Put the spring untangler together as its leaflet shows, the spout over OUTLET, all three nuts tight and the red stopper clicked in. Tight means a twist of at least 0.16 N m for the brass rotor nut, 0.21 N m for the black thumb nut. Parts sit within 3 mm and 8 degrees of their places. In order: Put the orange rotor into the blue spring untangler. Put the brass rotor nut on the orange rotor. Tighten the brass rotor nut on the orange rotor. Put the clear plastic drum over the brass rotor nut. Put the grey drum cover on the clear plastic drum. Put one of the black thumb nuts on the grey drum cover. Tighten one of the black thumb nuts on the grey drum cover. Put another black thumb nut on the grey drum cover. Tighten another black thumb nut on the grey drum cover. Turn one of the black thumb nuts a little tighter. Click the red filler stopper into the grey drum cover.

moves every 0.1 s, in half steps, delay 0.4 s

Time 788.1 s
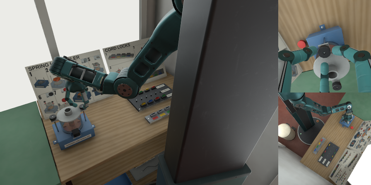C536 R431642422500600499475499403036t500474652i523513652m477513652e489592388

R466494479500464500500
R465498477500464500500
R463502478501464502500
R465506477501462502500
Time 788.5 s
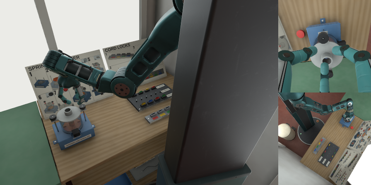C536 R425636419500600499496499400037t500474652i523513652m477513652e487591387

R466506479500464500500
R466506479500464500500
R466508479499464503500
R467512478499464503500
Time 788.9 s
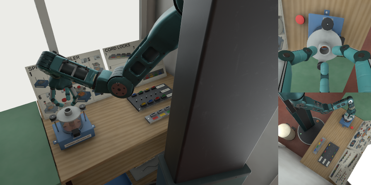C536 R417636414500600500522500403037t500474652i523513652m477513652e485589385

R468516480500464500500
R469520481500464500500
R474524483501470502500
R481530487499478503500
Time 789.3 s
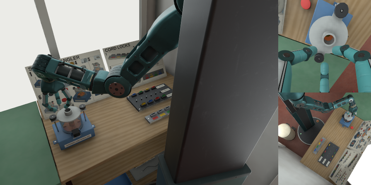C536 R410637409500600500547499412037t500474652i523513652m477513652e483588384

R487534491498488501500
R494532496
R499522498
R500510500501500502500
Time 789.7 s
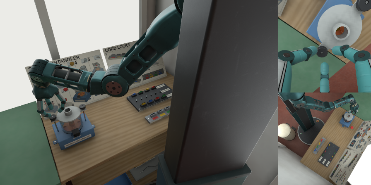C536 R404642406501600500567500426037t500474652i523513652m477513652e481587384

hold
hold
R503502501t500503500i498499500m502499500
R503504501t500505500i496498500m504498500
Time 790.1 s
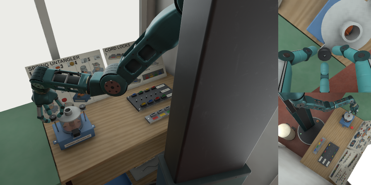C536 R403648405501600499569499428037t500474652i523513652m477513652e480586384

Rt500505500
R500500500500502500500t500505500i496498500m504498500
R500500500t500500499i496498500m504498500
Rt500499500i496498500m504498500
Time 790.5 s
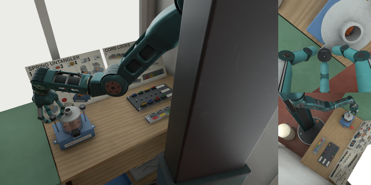C536 R403648405500600500569500428033t500476653i522513652m478513652e480586384

Rt500505498i495497498m505497498
Rt500516494i485491491m515491491
R500500500500502500500t500523489i475485483m525485483
R500500500500506500500t500524487i472484480m528484480
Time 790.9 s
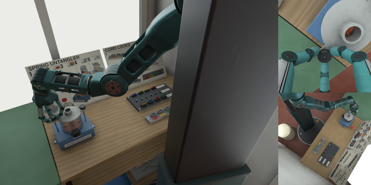C536 R403648405500600500569500427027t500478652i518511653m481511653e480586384

R500498500500524500500i473484481m527484481
R500498500500546500500
R500498500500556500500i473485482
R500498500500558500500
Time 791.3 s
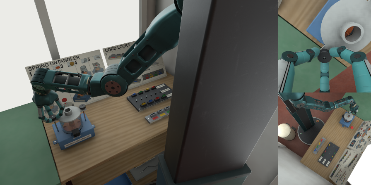C536 R403648405500600500567500426023t500480652i517510652m483510652e480586384

R500498500500560500500
R500498500500560500500
R500498500500560500500
R500498500500556500500
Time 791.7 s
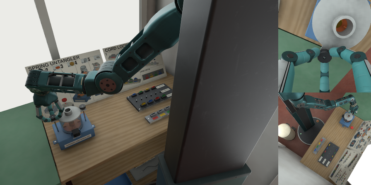C536 R403649405500600500537500407023t500480652i517510652m483510652e475581382

R500498500500536500500
hold
R500498500500504500500
hold
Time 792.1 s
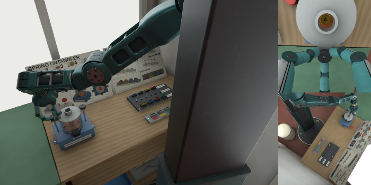C536 R403649405500600500496500400023t500480652i517510652m483510652e465571382

hold
Rt500518491i479489487m521489487
Rt500506498i492496497m508496497
R500498500500500500500t500499500i501500500m499500500
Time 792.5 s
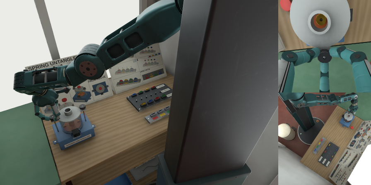C536 R403649405500600500491500400023t500480652i517510652m483510652e463568382

R500498500500498500500t500499500
R500500500500488500500t500498500i501501500m499501500
R502500499500474500500t500498499i501501499m498501499
R502500499499446498500
R502500499499420498500m499501500
R503502501500406500500
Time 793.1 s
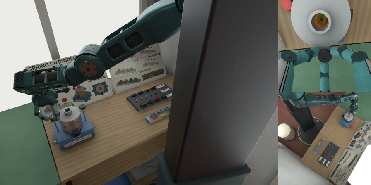C536 R403648405500600500495500400028t500478652i519511652m481511652e464570382

R503502501501402502500
R503500501500402500500
R501500502500410500500
R499500503501442502500t500500501i501500501
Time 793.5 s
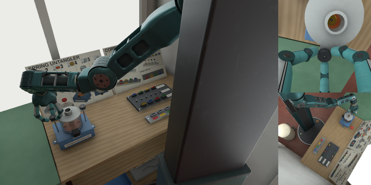C536 R403648405501600500544499410031t500476652i520512651m480512652e475582383

hold
R500500500t500499501i501501501m499501501
Rt500499500m499501500
hold
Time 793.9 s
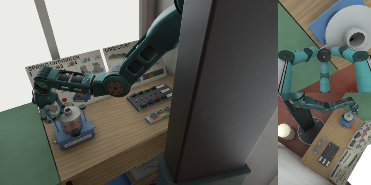C536 R403648405500600500587500451031t500476652i520512652m480512652e483588385

hold
hold
R503502501
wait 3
Rt500505500i496498500m503498500
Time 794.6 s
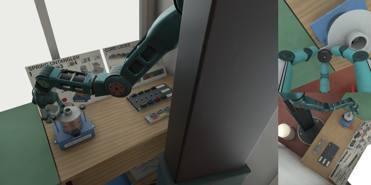C536 R403648405500600500588500452033t500475652i521512652m479512652e483588385

hold
Rt500505500i496497500
Rt500499500i495497500m504498501
R500500500499502498500t500502499i498499499m501499500
Rt500511495i488493493m511493494
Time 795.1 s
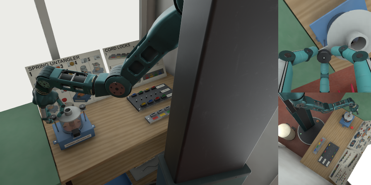C536 R403649405500600500588500452028t500478653i519511653m480511652e483589385

Rt500520490i478487486m521487486
R500500500500504500500t500525487i472484480m528484481
R500498500501522502500t500523488i473484481
R502498499501542502500
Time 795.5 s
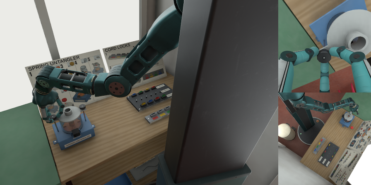C536 R403649405501600500587499451025t500479652i517510652m481511653e483588385

R500498500500552500500
R500498500500552500500
R500498500500534500500
hold
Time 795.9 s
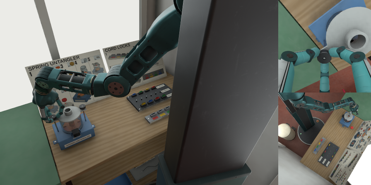C536 R403649405500600500579500439023t500480652i516509652m482510651e482588384

hold
hold
hold
R500496500
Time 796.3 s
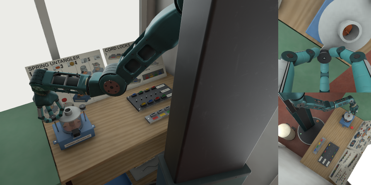C536 R403649405500600500562500422023t500480652i516509652m482510651e479585383

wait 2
R500496500500506500500
R500496500500514500500
R500496500500530500500
R500496500500542500500
R500496500501532502500
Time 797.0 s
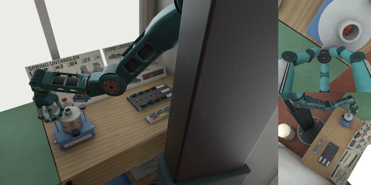C536 R403649405500600500562500421023t500480652i516509652m482510652e479585383

hold
hold
R500496500500504500500
hold
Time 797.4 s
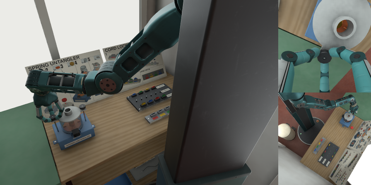C536 R403649405500600500544500410023t500480652i516509652m482510652e476583383

hold
Rt500517492i479488487m521487487
Rt500506498i492495497m508495497
Rt500499500i501500500m499500500
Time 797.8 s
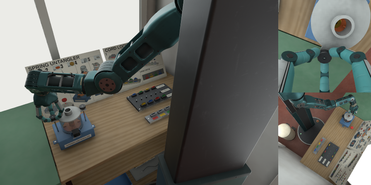C536 R403649405500600500543500410023t500480652i516510652m482510652e476583382

Rt500499500
Rt500498499i501501499m499501499
Rt500498499i501500499m499501499
R502500499499500498500t500494500i505503500m495503500
Rt500490501i510506500m490506501
Rm492504501
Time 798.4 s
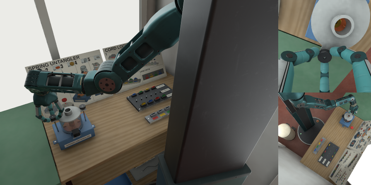C536 R403648405500600500543500410028t500478652i519511653m480511652e476582383

Ri506503500
Rt500498500
Rt500499500
hold
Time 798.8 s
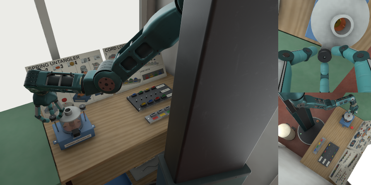C536 R403648405500600500542500409043t500471652i525515652m474515652e475582383

R500500500
R500496500
R500480500
R502464504
R503454516
R508452531
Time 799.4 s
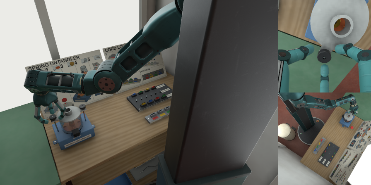C536 R403648405500600500542500409050t500467652i529517652m472516653e475582383

R515462555
R522478574
R526496592
R527508600
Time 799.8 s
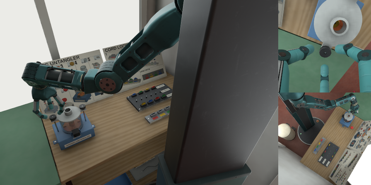C536 R404639408500600500542500409050t500467652i529517652m472516653e476583384

R529516603
R527520600
R523524580
R515524555
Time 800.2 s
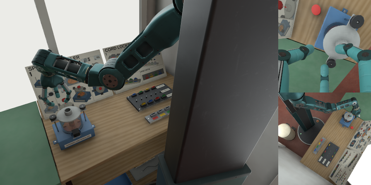C536 R409637426501600500542499409050t500467653i529517652m472516653e479584392

R508520527
R502514510
hold
hold
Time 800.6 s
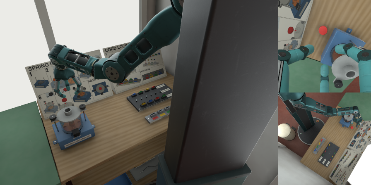C536 R414642443501600499543499409050t500467653i529517652m472516653e481583400

hold
R500504500
R500514500e500514500
R500528500e500530500
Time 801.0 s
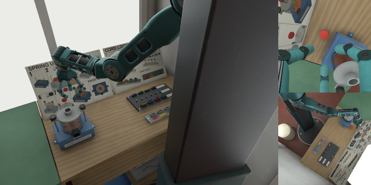C536 R414644444500600500542500409050t500467653i529517652m472516653e481583401

R500540500e500542500
R500550500e500544500
R500554500e500544500
R501548502e500544500
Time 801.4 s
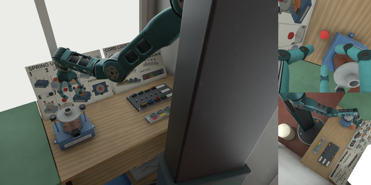C536 R414647444500600500542500409050t500467653i529517652m472516653e481586401

R500544500e500544500
R500542500e500544500
R500544500e500544500
R500544500e500544500
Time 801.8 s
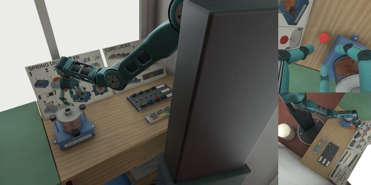C536 R414658444500600500543500409050t500467653i529517652m472516653e481595401

R500544500e500544500
R500542500e500544500
R500536500e502544499
R500526500e502542499
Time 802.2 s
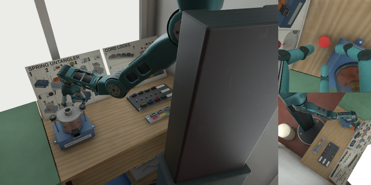C536 R414667444500600500542500409050t500467653i529517652m472516653e481604401

hold
hold
R500500500
hold
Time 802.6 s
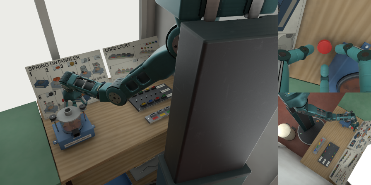C536 R414675444500600500542500409050t500467653i529517652m472516653e481613401

hold
R501510502500498500500
R501522502501496502500
R501532502
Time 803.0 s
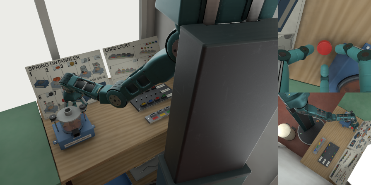C536 R414675444500600500542500409050t500467653i529517652m472516653e481614401

R500538500
R500530500
R500520500500500500500
R500510500
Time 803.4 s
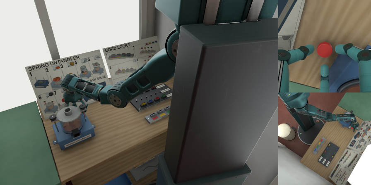C536 R414679445500600500544500410050t500467653i529517652m472516653e481614401

hold
hold
hold
Rt500505500i496498500m505497500
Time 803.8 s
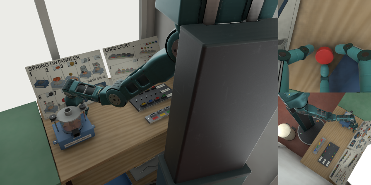C536 R414684445500600500544500410050t500467653i529517652m472516653e480613401

hold
Rt500505500i496498500
Rt500505500i496498500m505497500
Rt500505500i496498500m505497500
Rt500505500i496498500
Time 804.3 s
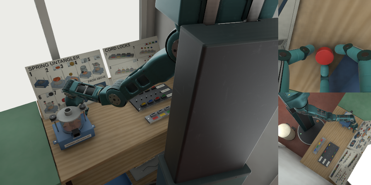C536 R414684445500600500544500410043t500471653i526515652m475515653e481614401

Rt500501500i499499500m501500500
Rt500504498i495497498m506497497
Rt500508496i490494495m511494494
Rt500512495i486492494m515491493
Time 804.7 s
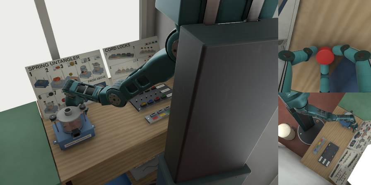C536 R414684445500600500544500410034t500475653i523513653m478512653e481614401

Rt500511496m514492494
hold
Rt500507497i491495496m509495496
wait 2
R500478500
R500454500
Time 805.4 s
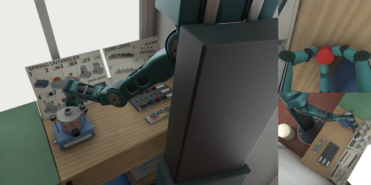C536 R414684445500600500544500410032t500476652i522513652m480512652e481614401

R499428498500496500500
R502410495500492500500
R502400490500490500500
R502400486499488498500t500509497i489494495m511494495
R501402479499486498500t500510496i488493494m513493494
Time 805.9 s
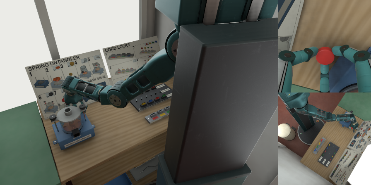C536 R414675445500600500545500411032t500476652i522513652m480512652e482615401

R502404472499486498500i487492494m514492494
R503414461499488498500
R505428451499488498500
R508448437499488498500
